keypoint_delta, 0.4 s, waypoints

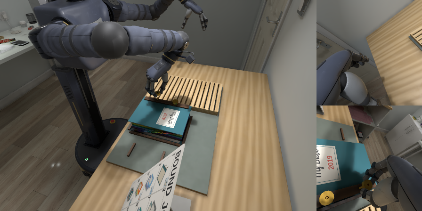R -11 457 613, -2 100 0, -88 -2 -48, 14, tips 16 32 124, 24 62 125, 5 61 124, -10 43 56, -22 42 51. L 190 329 1038, 0 100 0, -96 0 29, 96, tips 15 12 123, 21 -106 124, 4 -106 125, -12 -107 122, -28 -104 102. Base. Camera 578, -1 65 76, 100 2 0

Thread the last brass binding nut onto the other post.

R501499499486499496510500509t501525490i497487495m500488495r500500500l500500500 L500500500 B500500500
